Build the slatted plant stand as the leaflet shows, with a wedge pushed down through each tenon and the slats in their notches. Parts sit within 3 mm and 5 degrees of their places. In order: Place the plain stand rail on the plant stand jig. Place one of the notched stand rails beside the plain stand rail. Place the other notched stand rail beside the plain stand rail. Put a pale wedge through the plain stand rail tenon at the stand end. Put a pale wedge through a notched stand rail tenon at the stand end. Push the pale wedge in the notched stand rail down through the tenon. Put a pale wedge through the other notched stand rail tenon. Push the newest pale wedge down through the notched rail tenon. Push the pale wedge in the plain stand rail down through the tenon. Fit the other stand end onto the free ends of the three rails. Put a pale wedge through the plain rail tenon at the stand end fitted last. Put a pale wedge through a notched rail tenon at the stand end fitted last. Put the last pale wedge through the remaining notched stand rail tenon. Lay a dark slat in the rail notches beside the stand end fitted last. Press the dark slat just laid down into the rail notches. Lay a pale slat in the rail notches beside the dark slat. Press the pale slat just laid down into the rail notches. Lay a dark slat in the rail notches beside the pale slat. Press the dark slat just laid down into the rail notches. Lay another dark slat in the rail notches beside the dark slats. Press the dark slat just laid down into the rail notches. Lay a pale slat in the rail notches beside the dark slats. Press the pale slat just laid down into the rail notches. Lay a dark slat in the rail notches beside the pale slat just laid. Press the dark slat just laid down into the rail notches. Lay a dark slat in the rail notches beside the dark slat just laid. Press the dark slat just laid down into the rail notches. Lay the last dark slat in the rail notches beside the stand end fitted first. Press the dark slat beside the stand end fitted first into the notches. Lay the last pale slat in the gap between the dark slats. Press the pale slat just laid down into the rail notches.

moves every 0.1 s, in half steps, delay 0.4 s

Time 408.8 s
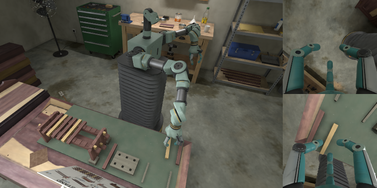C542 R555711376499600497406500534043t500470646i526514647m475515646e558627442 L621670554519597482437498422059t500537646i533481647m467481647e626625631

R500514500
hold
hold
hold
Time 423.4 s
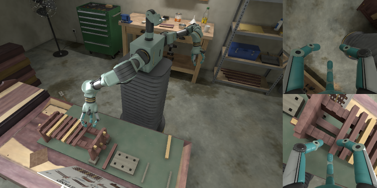C542 R425697400493591459406508532044t500471646i525514646m472517647e482603405 L626670550520597483441498419059t500537646i533481647m467481647e628625627

R446498552 B516491513
R446498552498506501500m515494495 B515491512
R449498548498504501500 B515491512
R449498548498504501500m516494495 B514492512
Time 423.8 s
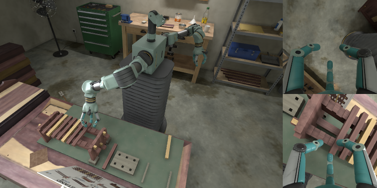C542 R425697400493591459406507532044t500471646i525514646m472516647e482607398 L629670548521597484444498417059t500537646i533481647m467481647e628625625

R450500546498504501500 B514492511
R455500541498504501500m516494495 B513492510
R456498539496504502500m516494495 B512493510
R460498533498504501500 B511494509
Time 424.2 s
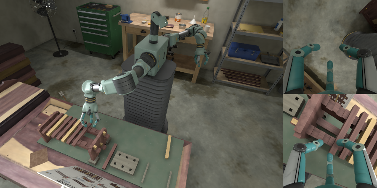C542 R425697400493591459406508532043t500471646i525514646m473515647e482612392 L633670546521597485447498415059t500537646i533481647m467481647e629625623

R463498531 B509494508
R468498527498502501500m516495495 B508495507
R472498521 B507496506
R476498515 B506497504
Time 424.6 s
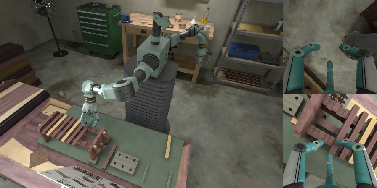C542 R425697400493591459406507532043t500471646i525514646m473515647e482619387 L636670545522597485449498414059t500537646i533481647m467481647e630625622

R482498510496500502500 B504497503
R487498506m516496494
hold
Rm516497494
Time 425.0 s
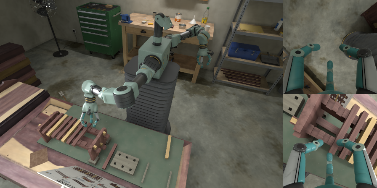C542 R425697400493591459406508532042t500471646i525514646m474514647e482625384 L637670544522597486451498413059t500537646i533481647m467481647e630625621

Rm515498495
R496498495498500501500m515499496
Rm514500496
R495498493m513501497
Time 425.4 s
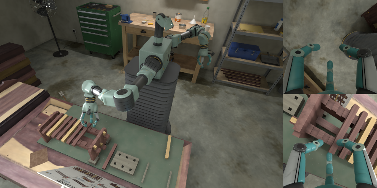C542 R424697400493591458406508532041t500471646i525514646m475512646e482627384 L638670543522597486451498413059t500537646i533481647m467481647e630625620

Rm513501497
Rm512502497
hold
Rm512502497
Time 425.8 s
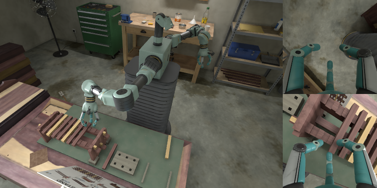C542 R424697401493591458406508533040t500471646i525514646m477512646e482627384 L638670543522597486451498413059t500537646i533481647m467481647e630625620

Rm512503497
hold
R497500499500500500500t500501500m511503498
R500496504t500502499i498499499m505501499
R505488511498498501500t500505498i494496498m507498498
R509478511496500500500i493496498m506497498e502502499
R514468507495504498500t500503499e508490499
R524466496492518492500t500502500m503498499e522472495
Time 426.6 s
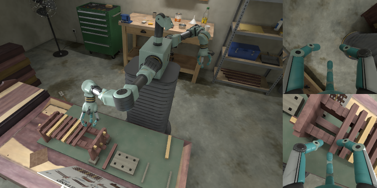C542 R425697401493591459406508533039t500472646i525514646m477513646e482627384 L638670543522597486451498413059t500537646i533481647m467481647e630625620

R540470487490532487500t500498502i504502502m495503502
R557476480485544480500t500497502
R566476476482552477500
R563478475482550477500i502501501
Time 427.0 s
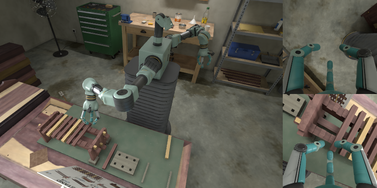C542 R427693401493590457407510535027t500476645i518511644m483510644e483625383 L638670543522597486451498413059t500537646i533481647m467481647e630625620

R556482478485544480500
R541490484489534485500
R528494490493524490500
R515496496495514493500
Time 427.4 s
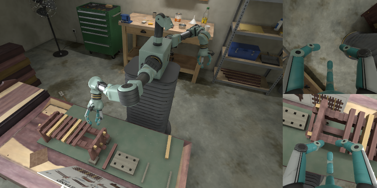C542 R436689397490586451421524557036t500474647i522513646m478513646e490613383 L638670543522597486451498413059t500537646i533481647m467481647e630625620

hold
hold
R498498501500500500500
hold
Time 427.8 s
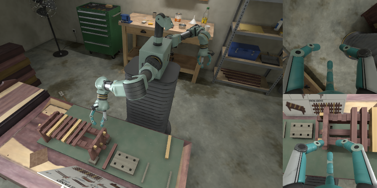C542 R442688395488585448434532568036t500474647i523513647m478513646e495607384 L638670543522597486451498413059t500537646i533481647m467481647e630625620

hold
hold
L499496503
Re497496499 L499490503e500492500
L499482503e500484500
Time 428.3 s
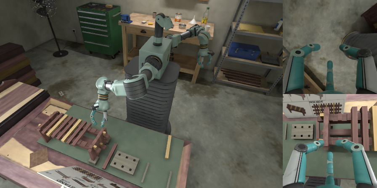C542 R443688395488584448435533568036t500474647i523513647m478513646e496606384 L638670543522597486451498413059t500537646i533481647m467481647e630625620

R499500503e492490497 L498474501e502476499
Re488488498 L498470501e502472499
Re486486497 L498464501e502466499
Re484482498 L499458503e500460500
Re483480496 L499454503e500456500
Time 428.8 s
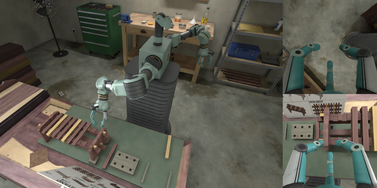C542 R443688395488584448434533568036t500474647i523513647m478513646e495606384 L638669543522597486451498413059t500537646i533481647m467481647e630623620

Re481480497 L499450503e500452500
Re481480497 L497446503e502448499
Re480480498 L496442502e502444499
Re480480498 L498440501e502442499
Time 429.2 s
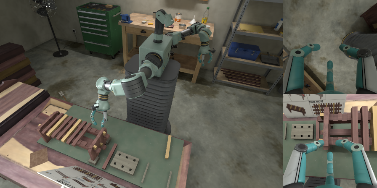C542 R443688395488584448434533568036t500474647i523513647m478513646e492603383 L638663543522597486451498413059t500537646i533481647m467481647e630617620

Re478478499 L498440501e502442499
Re478478501 L499442503e500442500
Re480480500 L499444503e500444500
Re483482501 L499446503e500446500
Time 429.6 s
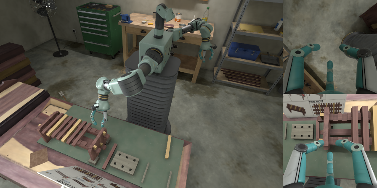C542 R443688395488584448434533568036t500474647i523513647m478513646e489600383 L638654543522597486451498413059t500537646i533481647m467481647e630608620

Re485484500 L499448503e500450500
Re486484502 L499452503e500454500
Re487486501 L499456503e500458500
R498496501e490488502 L499460503e502464499
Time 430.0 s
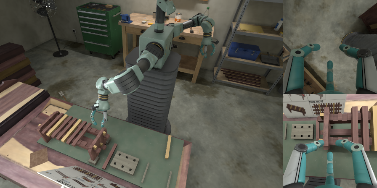C542 R443688395488584448434533568036t500474647i523513647m478513646e486597383 L638644543522597486451498413059t500537646i533481647m467481647e630598620

Re492490501 L499466503e502472499
L499474503e501476497
L497482503e499480498
Le499488498
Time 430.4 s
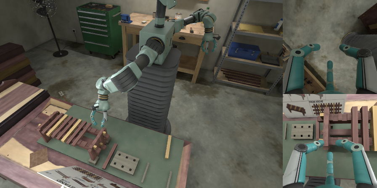C542 R443688395488584448434533568036t500474647i523513647m478513646e483595383 L638637543522597486451498413059t500537646i533481647m467481647e630591620

hold
hold
hold
R505492502496510495500
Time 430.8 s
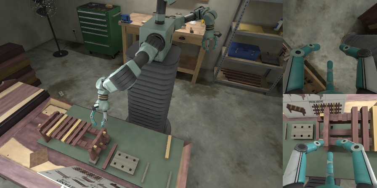C542 R443688394488584448434533568036t500474647i523513647m478513646e482594383 L638633543522597486451498413059t500537646i533481647m467481647e630587620

R514490498492520491500
R530486494487536484500e518484492
R545484489483546481500e527478491
R561484489482552479500e531474491
R568488490482550479500e529474492
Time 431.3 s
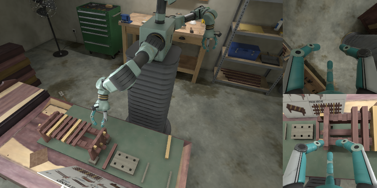C542 R443688394488584447436534569036t500474647i523513647m478513646e482593383 L638633543522597486451498413059t500537646i533481647m467481647e630587620

R564490492484540483500e524480494
R556494493488530488500e520484496
R554502494491526489500e514490498
R557512495490528487500e510500498
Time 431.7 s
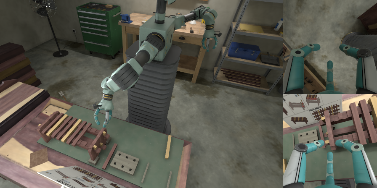C542 R451686392482581444460546579036t500474647i523513647m478513646e487590382 L638633543522597486451498413059t500537646i533481647m467481647e630587621

R555534496487538484500e496522500
R549558497482548479500e483550501
R532584499479556476500e469580505 Le501500497
R515600500478560475500e464596511
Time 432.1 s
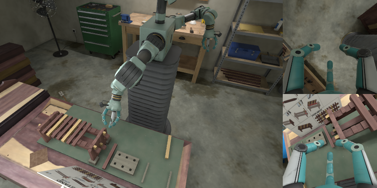C542 R460686391477578442479554581036t500474647i523513647m478513646e489588381 L638633543522597486451498413059t500537646i533481647m467481647e630587621

R503608501478562475500
R497606499479558476500
R494592492483546481500
R489574485488530488500
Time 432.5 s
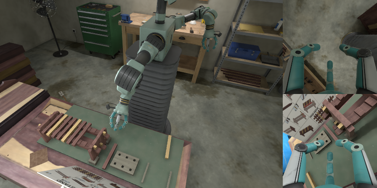C542 R468696390470575441507563577036t500474647i523513647m478513646e486598382 L638633543522597486451498413059t500537646i533481647m467481647e630587621

R486550482495516493500
R487532486
R492514491
hold
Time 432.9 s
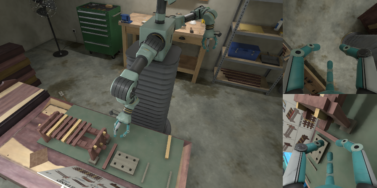C542 R467713389462573444538568563036t500474647i523513647m478513646e481613385 L638632543522597486451498413059t500537646i533481647m467481647e630587621

hold
hold
hold
hold
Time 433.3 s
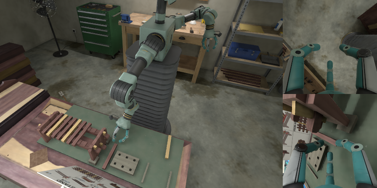C542 R466719387461573444542568560036t500474647i523513647m478513646e480615385 L638633543522597486451498413059t500537646i533481647m467481647e630587621

hold
R498498501
hold
R498500501
R492510492
R486524482500498500500
R481536476
R481544476500496500500e482526514
R487540484
R492532492
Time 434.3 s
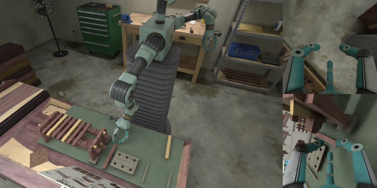C542 R465720386461573445542568560036t500474647i523513647m478513646e480616386 L638632543522597486451498413059t500537646i533481647m467481647e630587621

R496518500
R499508503 L499498503
hold
Rt500503500i497498500m502498500
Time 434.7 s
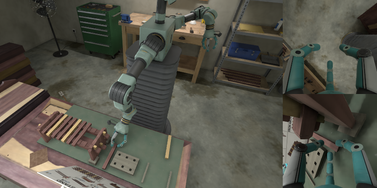C542 R462727382461573444541568561036t500474647i523513647m478513646e477620388 L638632543522597486451498413059t500537646i533481647m467481647e630587621

Rt500512500i490494500m509494500
Rt500512500i489494500m510494500
Rt500511500i490494500m510494500
Ri499500499m500501500
